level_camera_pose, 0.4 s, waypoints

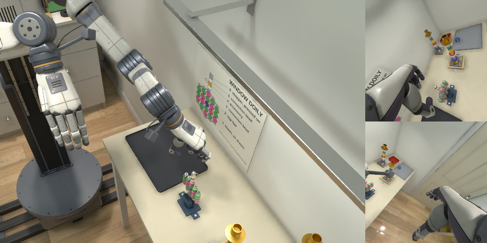R -216 600 523, 0 100 0, 47 0 -88, 96, tips 15 -12 123, 21 106 124, 4 106 125, -13 107 122, -28 104 102. L 65 822 597, 0 100 0, -96 0 28, 32, tips 16 -15 109, 16 -79 109, 6 -43 74, -10 -40 66, -21 -39 59. Camera 1095, 4 74 67, 100 -6 0
R446650381500600500547500412096t500500500i500500500m500500500r500500500l500500500 L516705399500600500404500528032t500500500i500500500m500500500r500500500l500500500

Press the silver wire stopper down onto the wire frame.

L511703401500600500404500528032t500500499m500500501r500500499
